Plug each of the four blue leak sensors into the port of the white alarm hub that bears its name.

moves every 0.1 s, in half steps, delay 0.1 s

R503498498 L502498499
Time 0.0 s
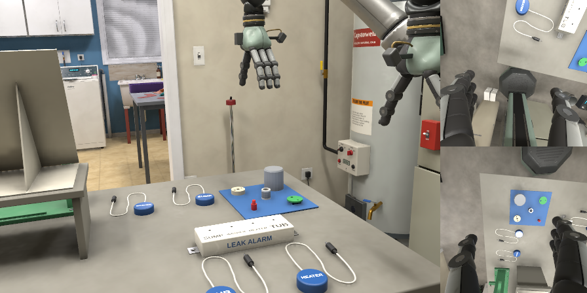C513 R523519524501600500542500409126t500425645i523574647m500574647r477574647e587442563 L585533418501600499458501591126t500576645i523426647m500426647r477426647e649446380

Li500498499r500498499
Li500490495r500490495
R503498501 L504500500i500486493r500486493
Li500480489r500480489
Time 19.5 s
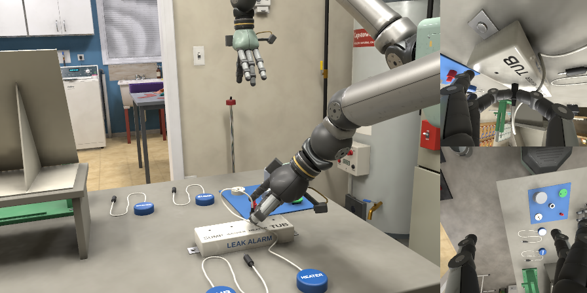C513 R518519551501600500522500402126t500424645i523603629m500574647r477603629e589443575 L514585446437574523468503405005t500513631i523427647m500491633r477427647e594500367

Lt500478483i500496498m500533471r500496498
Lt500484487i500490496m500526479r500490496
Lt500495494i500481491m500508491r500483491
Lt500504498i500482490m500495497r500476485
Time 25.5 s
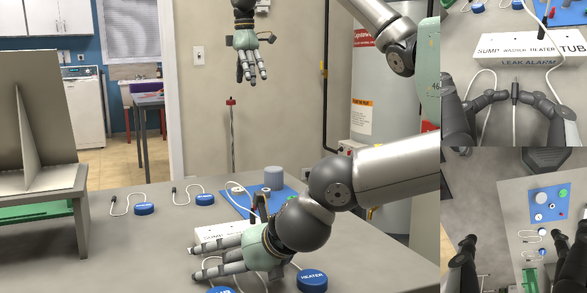C513 R519519551501600500522500402126t500424645i523603629m500574647r477603629e589442575 L508596419470564571595514527012t500516629i523399630m500487630r477397629e604523359

Lt500497500m500505500
Lt500501500m500501499
Lt500492495i500501500m500514490r500503503
Lt500483488i500503503m500526478r500505504
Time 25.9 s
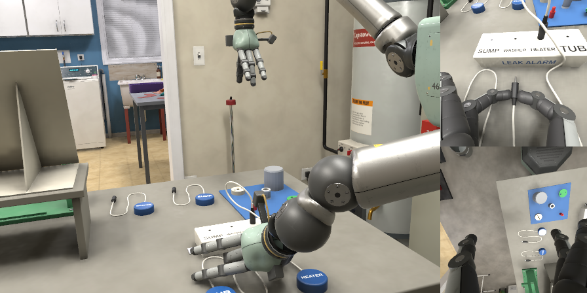C513 R519519551501600500522500402126t500424645i523603629m500574647r477603629e589442575 L508596419470564571595514527007t500515628i523399631m500490630r477398629e604523359

Lt500477483i500506505m500533468r500506505
Li500506505r500506505
L503500498t500476482i500506505m500535467r500506505
L503494501i500505504r500506505e498490501
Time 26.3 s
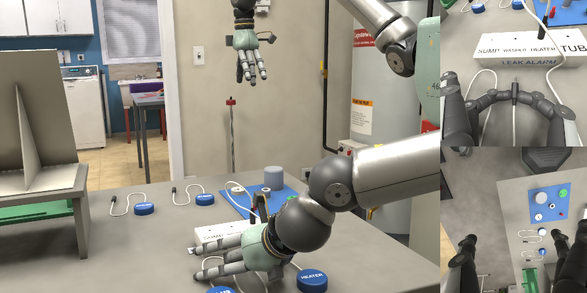C513 R519519551501600500522500402126t500424645i523603629m500574647r477603629e589442575 L508596419470564571595514527006t500514629i523407637m500490631r477402633e604523359

L503486501t500476481i500504503m500535466r500506505
L503480501t500476480m500535465r500507505
L503478501t500477481i500502501m500534467r500507505
L503476501t500480484i500503502m500531472r500507504
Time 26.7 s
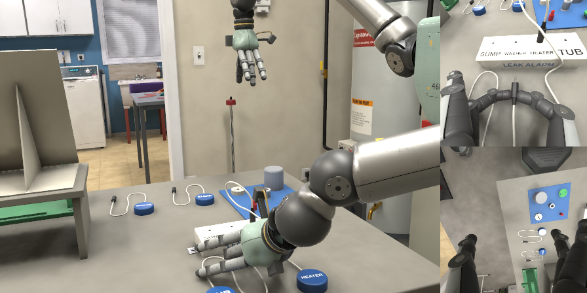C513 R518519550501600500522500402126t500424645i523603629m500574647r477603629e589442575 L508593419470564571595514527006t500514629i523411640m500490631r477410639e604520358

L503476501t500483488i500504503m500527478r500507504
L502476499t500486490i500505503m500523483r500507504
L502482499t500488492i500502501m500519486r500506503
L503486501i500498499r500504502
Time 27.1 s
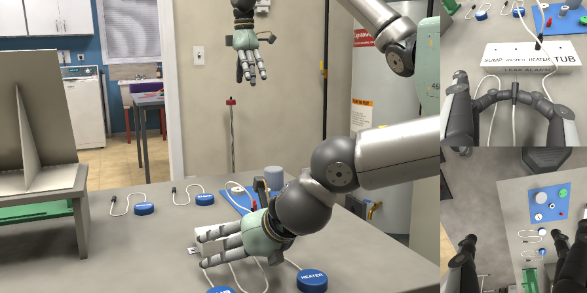C513 R518519550501600500522500402126t500424645i523603629m500574647r477603629e589442575 L508588419470564571595514527006t500514629i523418644m500490631r477418644e605518357

hold
L503496501i500494497r500501500
hold
hold
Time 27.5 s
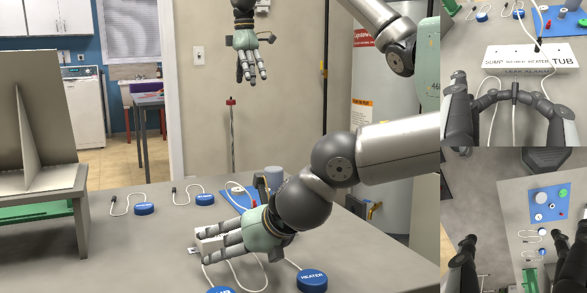C513 R518519550501600500522500402126t500424645i523603629m500574647r477603629e589442575 L508587419470564571595514527006t500514629i523413641m500491631r477421645e605518357

L503480501i500501500r500502501
L503456501i500503501
L502422503i500504502
L506396506499502503500i500505502r500501500
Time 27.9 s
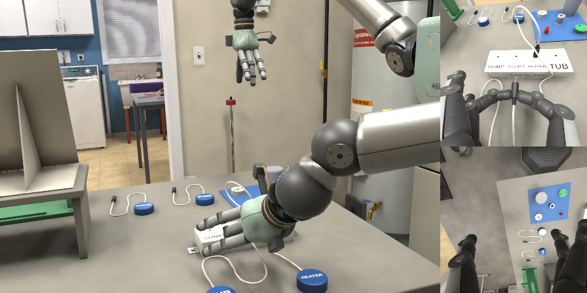C513 R518519550501600500522500402126t500424645i523603629m500574647r477603629e589442575 L508579419470564571595514527006t500514629i523416642m500491631r477422645e606514355

L510384513493510516500i500505503e512440484
L513384518482518529500e515436487
L516396523473524538500i500504502e515442489
L517412525469530543500i500501500
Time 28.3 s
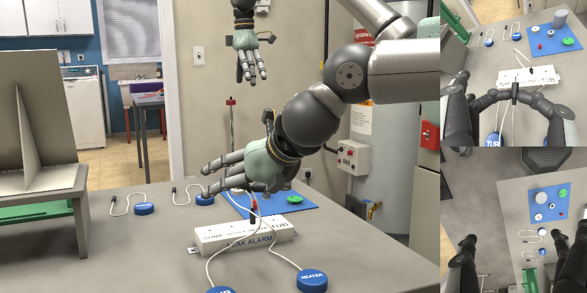C513 R519519550501600500522500402126t500424645i523603629m500574647r477603629e589442575 L510557422467566568594530517006t500514629i523420645m500491631r477423645e609504352

L517426530466534545500
L517440530464534546500i500501500
L518454531461536545500
L519464530458538544500t500487491m500521484
